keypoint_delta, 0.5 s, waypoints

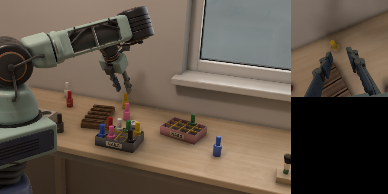R -71 520 1536, 24 85 47, 89 0 -45, 40. Camera 637, 2 34 94, 100 -4 0

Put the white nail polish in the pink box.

R345499599459501498478502524
